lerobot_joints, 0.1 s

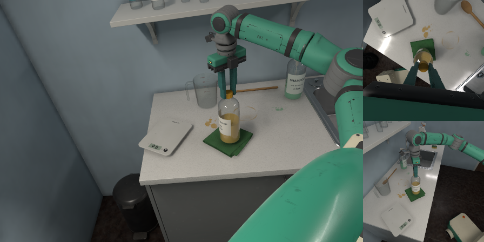R joints -24 104 -82 72 -79 102 -155, 413 587 249, 0 0 -100, 96 -28 0, 33. Camera -248 38 825, 48 62 -62, 71 -69 -14
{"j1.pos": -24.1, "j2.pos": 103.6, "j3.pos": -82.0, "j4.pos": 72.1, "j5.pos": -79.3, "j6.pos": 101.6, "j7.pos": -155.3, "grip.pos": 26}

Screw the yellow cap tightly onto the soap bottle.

{"j1.pos": -24.1, "j2.pos": 103.6, "j3.pos": -82.1, "j4.pos": 72.0, "j5.pos": -79.3, "j6.pos": 101.5, "j7.pos": -154.9, "grip.pos": 18}
